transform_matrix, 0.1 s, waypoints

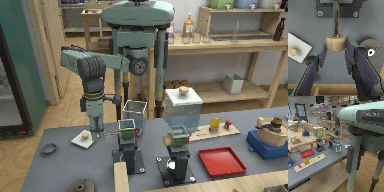R 754 -56 160, 1 0 -100, 96 29 1, 34. Base. Camera 1320 168 637, -87 -9 -49, -11 99 1
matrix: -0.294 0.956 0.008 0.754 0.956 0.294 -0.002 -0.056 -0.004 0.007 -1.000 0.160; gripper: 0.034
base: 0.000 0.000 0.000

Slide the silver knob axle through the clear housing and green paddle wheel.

matrix: -0.293 0.956 0.007 0.751 0.956 0.293 0.000 -0.044 -0.002 0.007 -1.000 0.160; gripper: 0.027
